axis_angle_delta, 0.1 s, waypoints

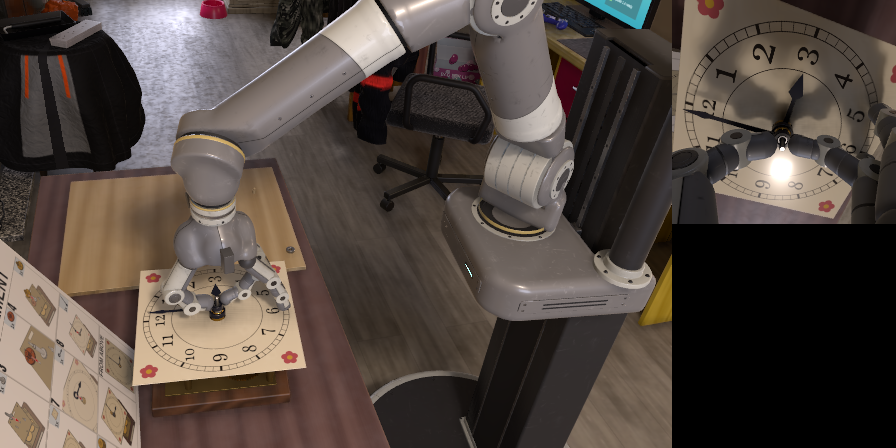R 577 116 960, 0 -5 -100, -96 -28 1, 10, tips 0 -19 158, 30 95 176, 0 14 160, -30 95 176. Base. Camera 568 834 1640, -18 -79 -59, -98 17 7

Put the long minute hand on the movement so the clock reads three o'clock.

position: 0.0 0.0 0.0; gripper: 1.8; thumb: 0.0 -0.4 0.0; index: 0.0 0.0 0.0; middle: 0.0 0.4 0.0; ring: 0.0 0.0 0.0
base: 0.0 0.0 0.0
